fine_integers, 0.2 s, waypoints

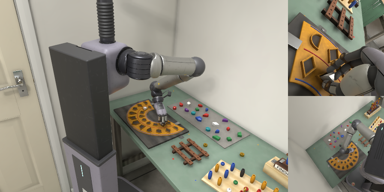R 293 -142 794, 1 -3 -100, -61 -79 2, 11, tips 13 27 104, 20 51 105, 4 50 105, -9 36 47. Base. Camera -570 -684 1527, 69 54 -49, 62 -78 1
29294,-14170,79432,29551,-10018,244,1125,1282,2693,10375,2040,5133,10472,427,5023,10455,-864,3577,4699,0,0,0

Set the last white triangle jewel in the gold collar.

29276,-14184,79404,29555,-10017,237,1600,1284,2583,10373,2049,5460,10495,429,5328,10478,-860,3541,4773,78,-24,8
